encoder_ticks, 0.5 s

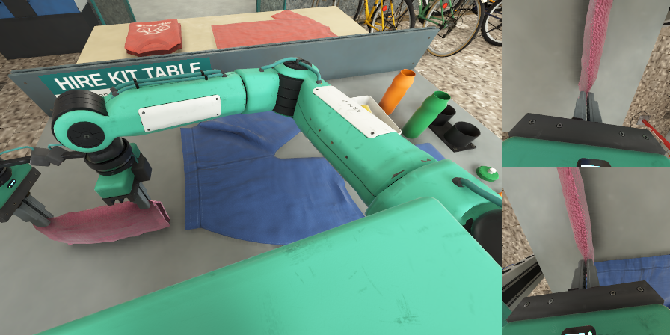R joints 83 0 -82 102 93 -97 19, 391 137 128, -14 1 -99, 98 -12 -14, 4. L joints 86 71 -83 126 97 -99 -42, 416 337 128, -16 2 -99, -98 13 16, 4. Torso joints 564. Base. Camera 124 -21 545, 55 -19 -82, -32 -95 0
2996,2047,1112,3209,3103,948,2267,4,3028,2860,1098,3486,3157,921,1571,4,564,0,0,2048

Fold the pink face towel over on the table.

2949,2069,1110,3118,3123,958,2159,0,2992,2776,1073,3363,3160,901,1535,0,564,0,0,2048
